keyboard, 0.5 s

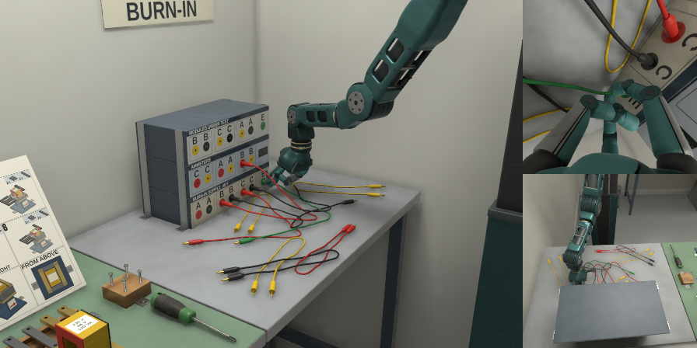R 35 559 1477, -52 78 36, -64 -63 44, 17, tips 0 30 106, 9 5 149, -9 5 149. Base. Camera 1441, 0 34 94, 100 1 0

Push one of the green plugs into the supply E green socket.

> a1 z3
